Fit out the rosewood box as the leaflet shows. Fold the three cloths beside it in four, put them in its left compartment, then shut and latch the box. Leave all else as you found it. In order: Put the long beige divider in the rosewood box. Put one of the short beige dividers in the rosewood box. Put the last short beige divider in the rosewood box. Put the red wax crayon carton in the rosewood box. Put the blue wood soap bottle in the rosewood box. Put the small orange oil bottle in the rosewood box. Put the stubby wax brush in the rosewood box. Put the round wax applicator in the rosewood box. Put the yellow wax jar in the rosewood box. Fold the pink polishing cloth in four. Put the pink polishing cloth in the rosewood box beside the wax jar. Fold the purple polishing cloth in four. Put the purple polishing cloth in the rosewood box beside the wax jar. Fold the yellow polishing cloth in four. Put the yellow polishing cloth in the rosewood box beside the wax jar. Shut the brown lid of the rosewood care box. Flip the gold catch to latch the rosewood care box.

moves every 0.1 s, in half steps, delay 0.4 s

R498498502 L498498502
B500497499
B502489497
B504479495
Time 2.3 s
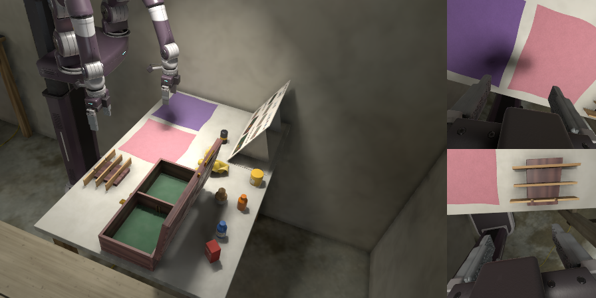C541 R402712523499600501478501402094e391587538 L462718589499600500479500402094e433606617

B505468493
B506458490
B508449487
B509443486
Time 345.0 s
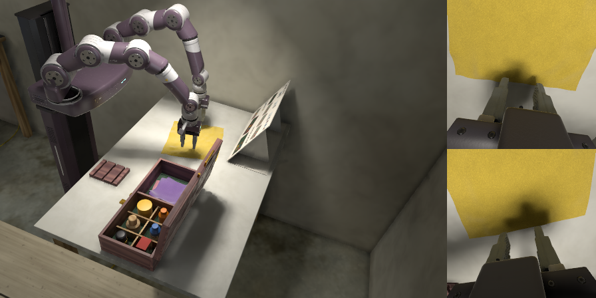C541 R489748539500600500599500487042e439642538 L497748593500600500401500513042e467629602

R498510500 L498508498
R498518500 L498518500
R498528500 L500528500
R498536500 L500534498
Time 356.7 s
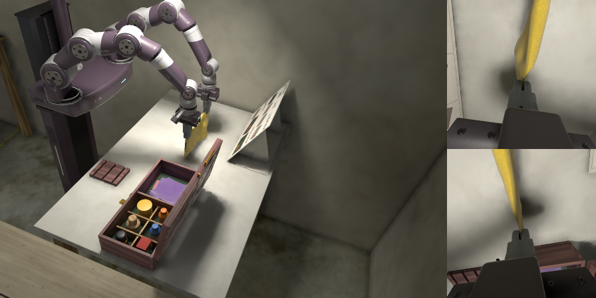C541 R486731533501600500594499465002e433628534 L505730585500600500406500534002e462622600

R458524516 L458524514
R458524516 L460524514
R458526514 L460524514
R460524514 L458524516
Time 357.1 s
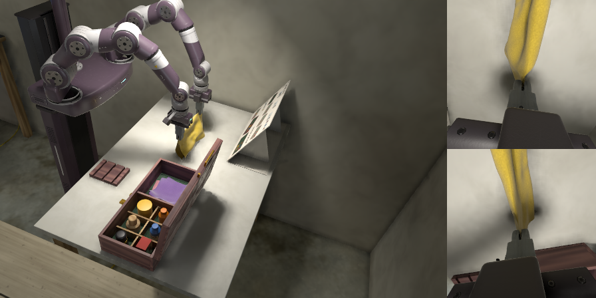C541 R478736536500600500594499465002e431627536 L497735588500600500406500534002e461620601

R460524514 L458524514498502500500
R458526514 L460524514
R460526514 L460524514
R462524514 L460524514
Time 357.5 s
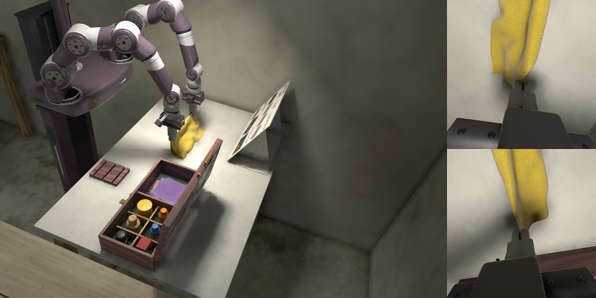C541 R470742539500600500594500465002e430626538 L489741591500600500406500534002e461621601

R462522514 L462520514
R464518514 L464518514
R465516511 L465516511
R467514511 L467516511
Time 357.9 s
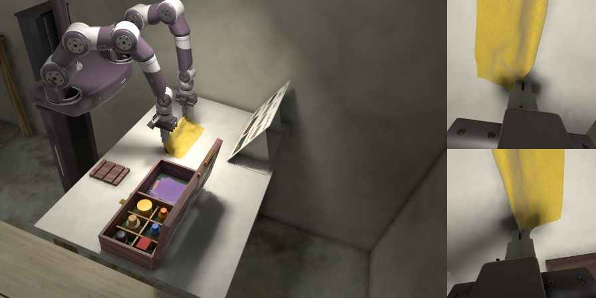C541 R462747542500600500594500465002e429628540 L480746594500600499406500535002e461623601

R469516511 L467514511
R470516513 L469514511
R469514511 L469514511
R471512510 L471512510
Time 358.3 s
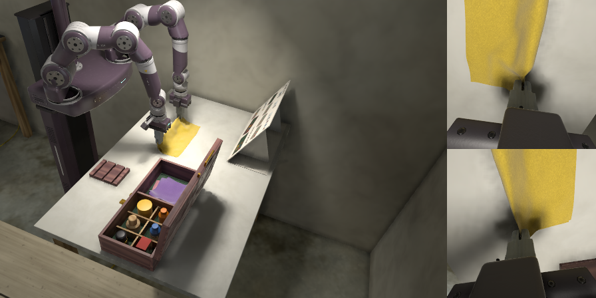C541 R454751545500600500594500465002e428629542 L473751596500600500406500535002e462625600

R479508507 L479508507
R484506504 L484504504
L492502501
hold
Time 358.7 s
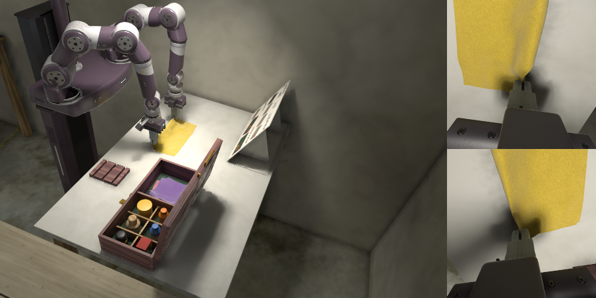C541 R448755547500600500594500465002e428630544 L467754599500600500406500535002e463627600

hold
hold
R498498500500500500540 L498498500500500500540
R498498500500500500540 L498498500500500500540
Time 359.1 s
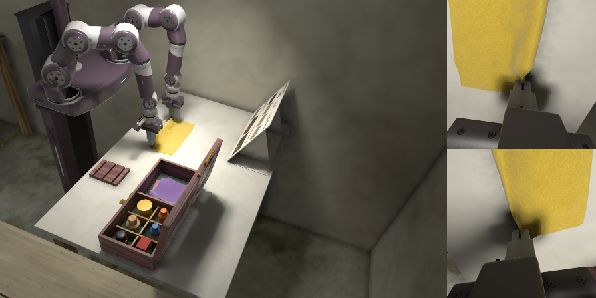C541 R446756548500600500594500465002e428631545 L465755599500600500406500535002e463629600

R498498500500500500540 L498498500500500500534
R498498500500500500520
hold
hold
L496496501
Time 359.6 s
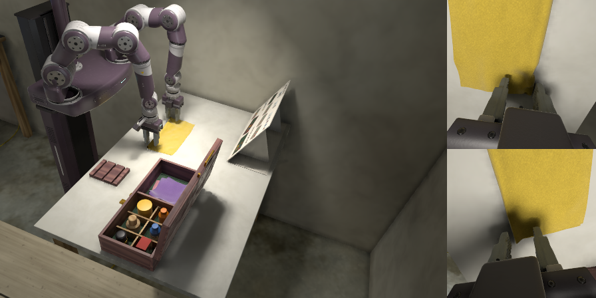C541 R446756548500600500594500465043e428631546 L465755600500600500406500535043e463629600

R496498501
R496496501 L496496501
R496494501 L496494501
R494488501500504500500 L496488501
R494476501500508500500 L496476503
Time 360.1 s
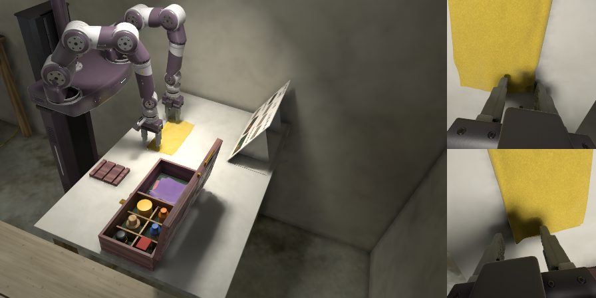C541 R446756548500600500594500465058e428631546 L465755600500600500406500535045e463629600

R494462503500514500500 L495462505
R495450505500522500500 L495450505
R497450509500528500500 L499450508500498500500
R503462510500530500500 L504458512500496500500
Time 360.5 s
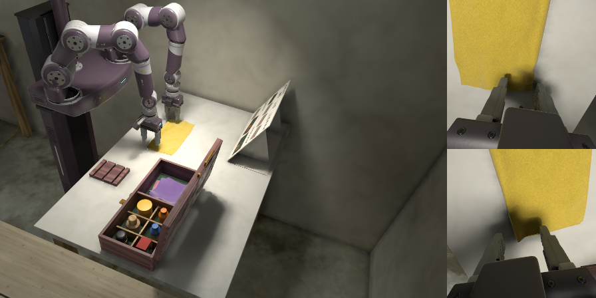C541 R445754549500600500593500463058e427630546 L464753600500600500406500535045e463627600

R512478512500532500500 L506470515500494502500
R517492516500534500500 L511478517500492500500
R517500520502534500500 L513486518500490500500
R517502520502534500500 L513486520500490500500
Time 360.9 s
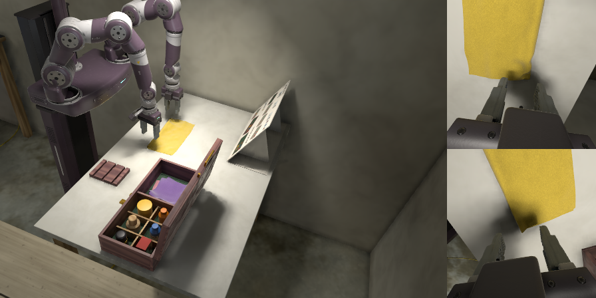C541 R445745550500600500586499449058e422622546 L464744601500600500406500534045e458619603

R517502518500534500500 L513486518500492502500
R517500518500534500500 L513486518500492500500
R517502520502534500500 L513488518500492500500
R517502520502536500500 L513486520500492500500
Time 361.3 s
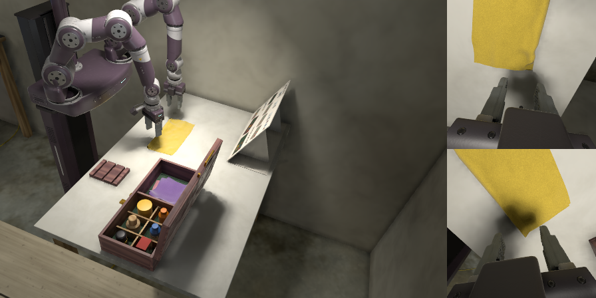C541 R449744553500600500571500429058e422621548 L467740605500600500404500528045e456614607

R517502518500536500500 L513486518500492500500
R517500518500534500500 L513486518500490500500
R517500518500534500500 L513486518500490500500
R517502518502534498500 L511486519500492500500
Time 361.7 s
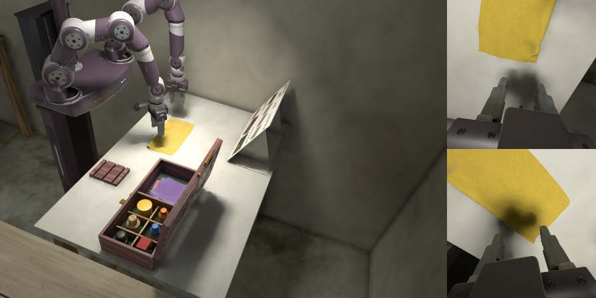C541 R453744557500600500551500414058e423623550 L469737609500600500403500523045e456612611

R519502517502534498500 L511488519502492500500
R517502518500534500500 L513488518502490500500
R517500518500534500500 L513486518500490498500
R517500520502536500500 L513486520500492500500
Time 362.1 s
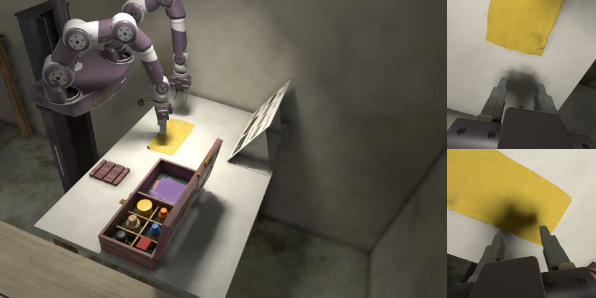C541 R457745561500600499527499404058e425625552 L473735613500600499401500516045e455611615

R517500520502536500500 L511486519500492500500
R517502518500534500500 L513486518502492500500
R517502516500532498500 L511486517502492500500
R517502516500532498500 L511488517500492500500
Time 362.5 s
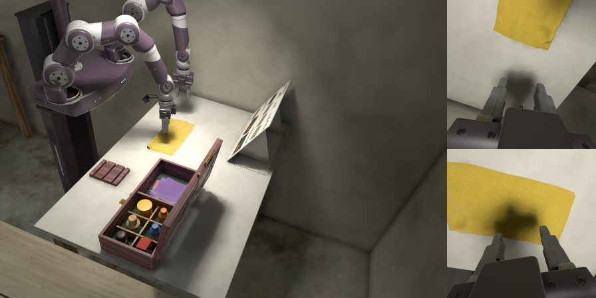C541 R461745565500600499502499400058e427628555 L475732617500600499400500510045e455609618

R514500514502526500500 L508490515500494500500
R507500509502518500500 L507492509500494500500
R505498503500512498500 L503494504
hold
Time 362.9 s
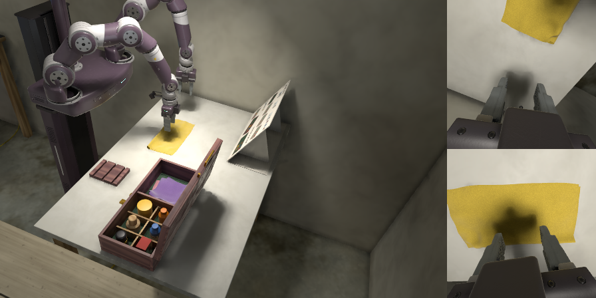C541 R465746569500600499477499403058e428630557 L478730621500600500400500504045e454608621

R498498500500500500500
hold
hold
hold
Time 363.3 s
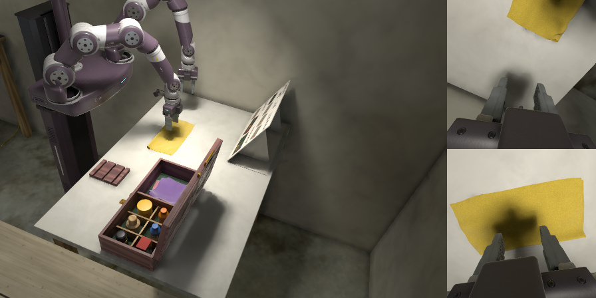C541 R467746571500600499465499406058e429632558 L480729623499600500400499500045e454608623

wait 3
R498508498
R498518498
R498532498500498500500
R498540498502496500500
R495544497502496500500
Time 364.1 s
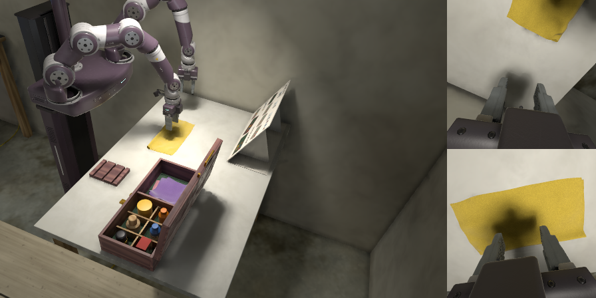C541 R467746571500600499465499406058e429632558 L480729623500600500400500500045e453607623

R495540497500496498500
R496532499
R496522501
R498516500
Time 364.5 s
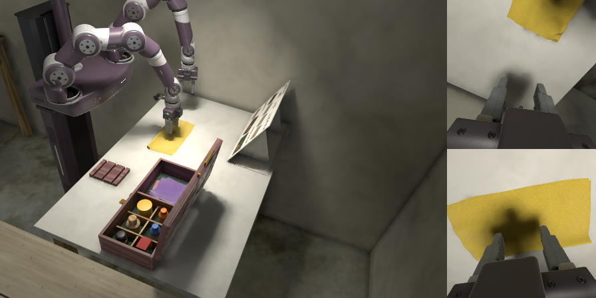C541 R467753571499600500467499406058e431637558 L480729623500600500400500500045e453608623

R498512498
R500508498
R498506498
hold
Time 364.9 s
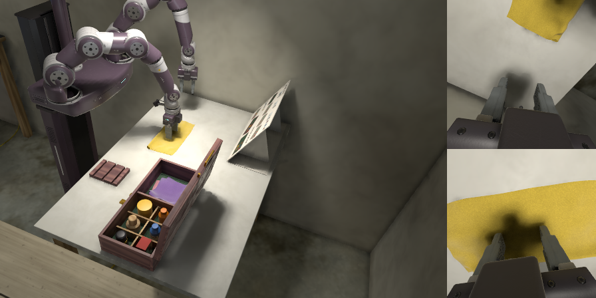C541 R466760571500600499468499405058e433642559 L480729623500600500400500500045e453607623

R498502498
L498498498
hold
R498502498500500500497
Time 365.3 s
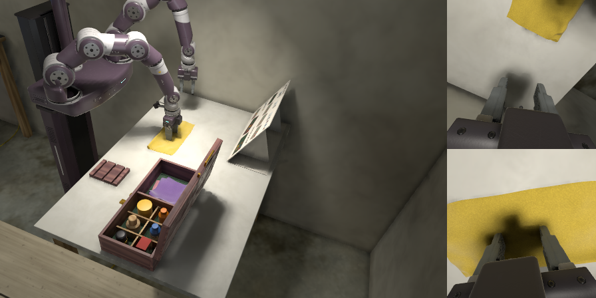C541 R467762571500600500468500405058e433644559 L480729623500600500400500500045e453607623

R498502498500500500496
R498502498500500500497
hold
R496502499500500500497
hold
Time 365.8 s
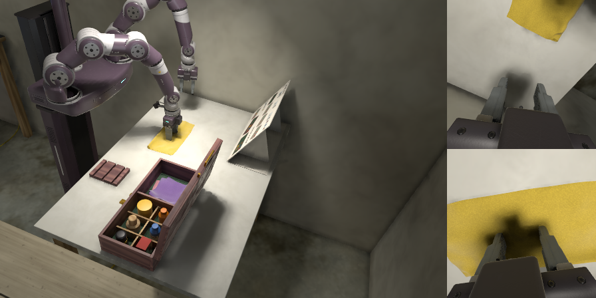C541 R467762571500600500468500405054e433644559 L480729623500600500400500500045e454608623

R498502498500500500497
hold
R496502499500500500497
hold
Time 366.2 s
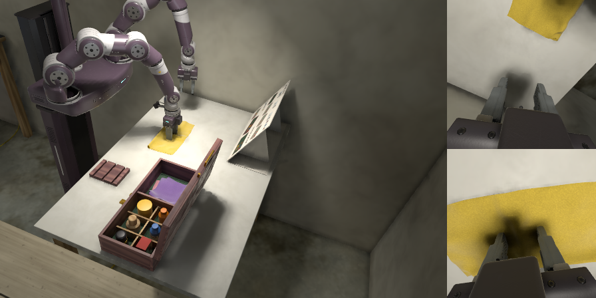C541 R467762571500600500468500405049e433644559 L480729623500600500400500500045e453608623

R496502499500500500497
hold
R498502498500500500497
hold
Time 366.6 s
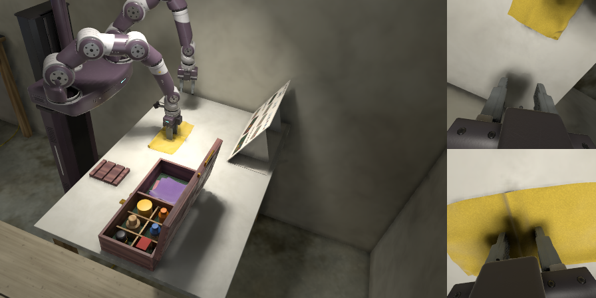C541 R467762571500600500468500405044e433644559 L480729623500600500400500500045e453607623

R498502498500500500497
hold
R496502499500500500497
hold
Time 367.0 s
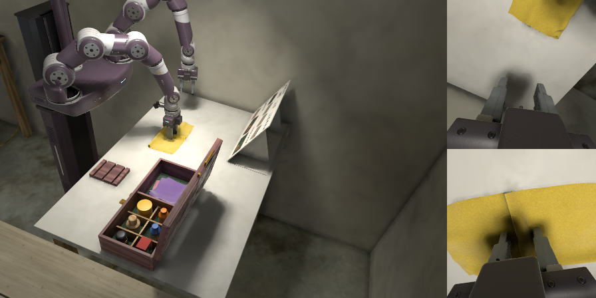C541 R467762571500600500468500405038e433644559 L480729623500600500400500500045e453607623

R496502499500500500497
hold
R496502501500500500497
hold
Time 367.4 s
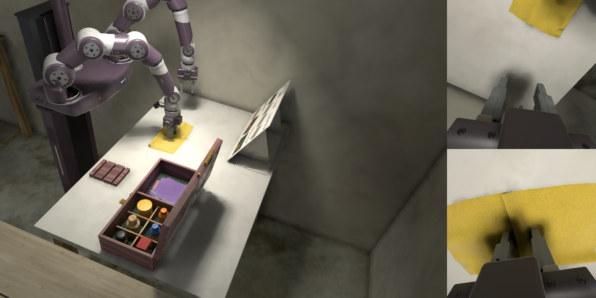C541 R467762571500600500468500405032e433644559 L480729623500600500400500500045e453607623

R498502498500500500497
hold
R498502498500500500497
hold
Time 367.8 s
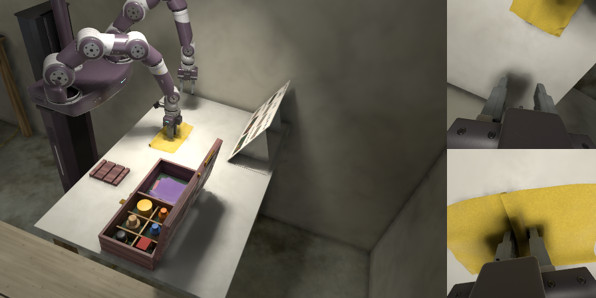C541 R467762571500600500468500405026e433644559 L480729623500600500400500501045e453607623

R496502499500500500497
hold
R496502499500500500497
hold
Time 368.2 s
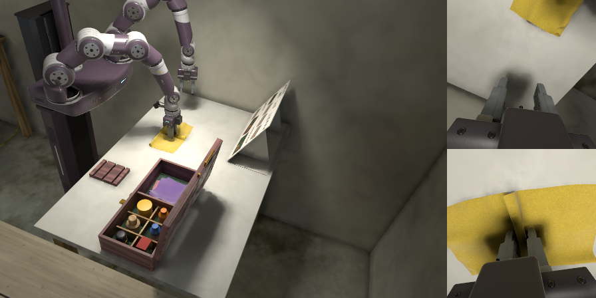C541 R467762571500600500468499405021e433644559 L480729623500600500400500500045e453607623

R498502498500500500497
hold
R496502499500500500497
hold
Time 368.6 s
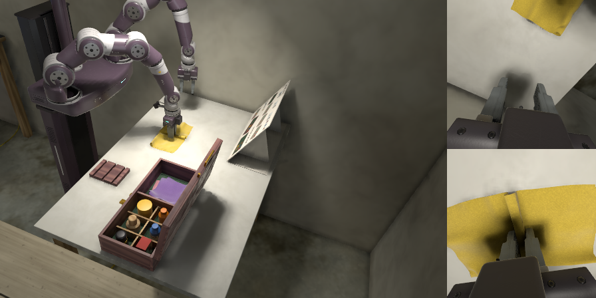C541 R467762571500600500468500405016e433644559 L480729623500600500400500500045e453607623

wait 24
R496502499500500500495
hold
hold
hold
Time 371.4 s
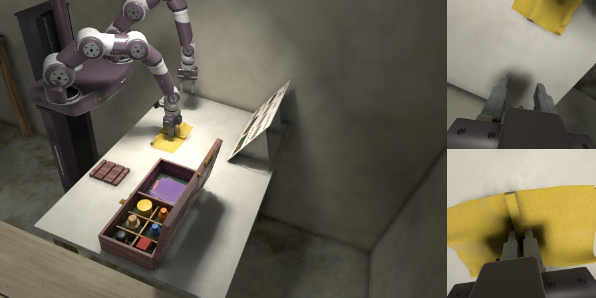C541 R467762571500600500468500405012e433644559 L480729623500600500400500500045e453607623

R496502499500500500496
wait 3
R495498497
R495496497
R498492498
R498492500
R498492500
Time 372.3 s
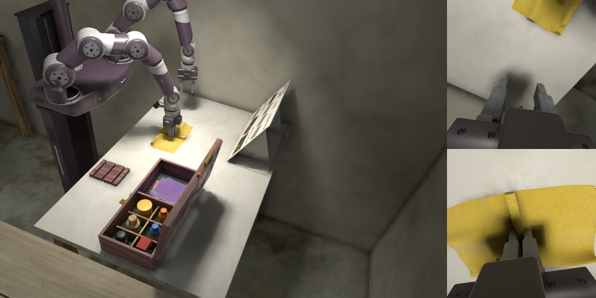C541 R467762571501600500468500405010e433644559 L480729623500600500400500501045e453607623

hold
hold
hold
R498498498500500500528
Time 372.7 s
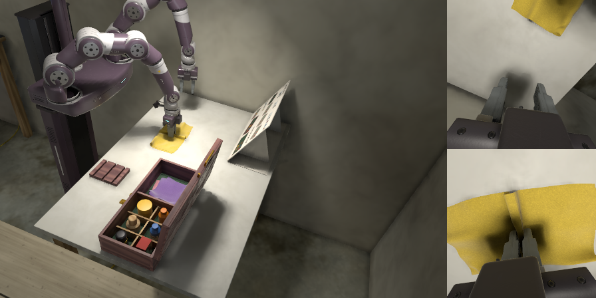C541 R466761571500600500468500405010e433643559 L480729623500600500400500501045e453607623

hold
hold
R498498498
hold
R497498496
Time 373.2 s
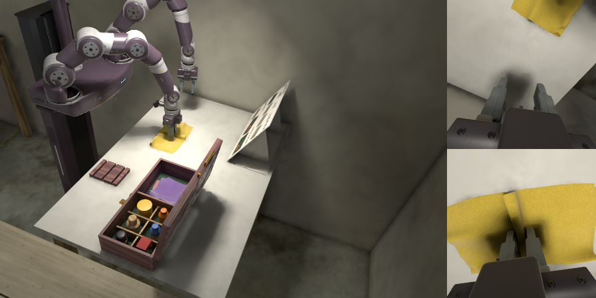C541 R466761571500600500468500405033e433643559 L480729623500600500400500500045e453607623

hold
R497498496
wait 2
R496498499
hold
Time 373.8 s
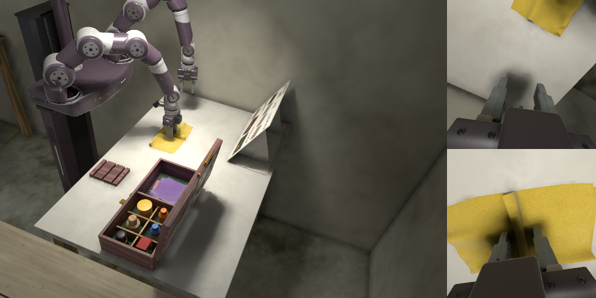C541 R466761570500600500468500405038e433643559 L480729623500600500400500500045e453607623

hold
hold
R498500498
R498502498
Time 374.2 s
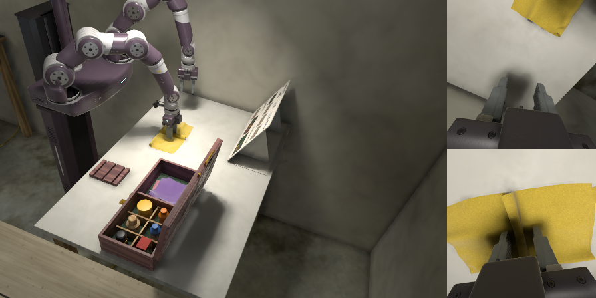C541 R466761570500600500468500405038e433643559 L480729623500600500400500500045e453607623

R498506498
R498508500
R498508500
hold
R498504498
hold
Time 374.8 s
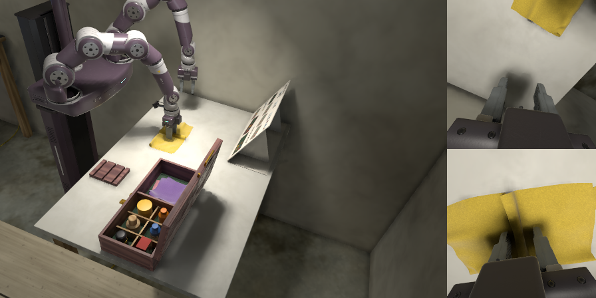C541 R466761570500600500468500405038e433643559 L480729623500600500400500500045e453607623

hold
R498504498500500500497
R498504498500500500496
hold
R498504498500500500497
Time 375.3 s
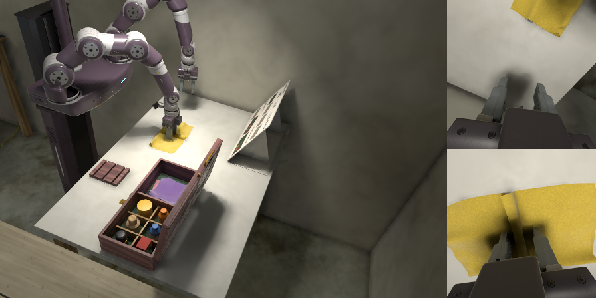C541 R466762570500600500468500405038e433644559 L480729623500600500400500501045e454607623

hold
R498504498500500500497
hold
R498504498500500500497
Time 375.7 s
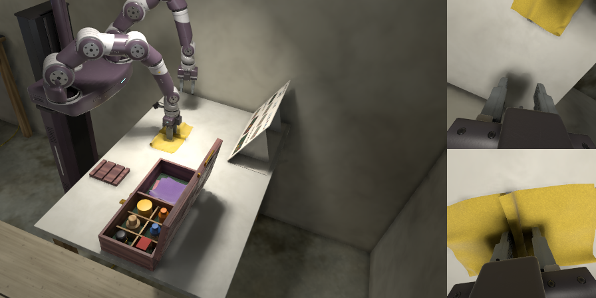C541 R466762570500600500468500405034e433644559 L480729623500600500400500500045e454608623

hold
R496504499500500500497
hold
R496504499500500500497
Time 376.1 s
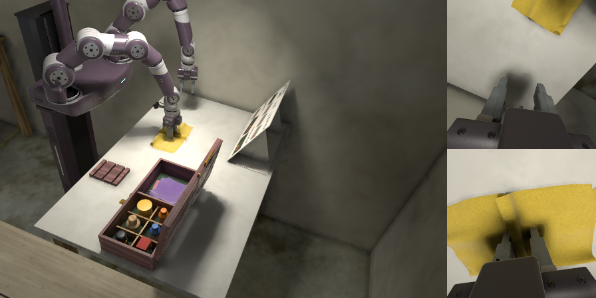C541 R466762570500600500468500405029e433644559 L480729623500600500400500500045e454608623

hold
R496504499500500500497
hold
R496504499500500500497
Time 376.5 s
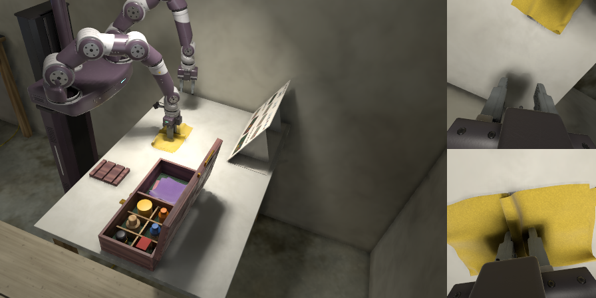C541 R466762570500600500468500405023e433644559 L480729623500600500400500501045e454608623

hold
R496504499500500500497
hold
R496504499500500500497
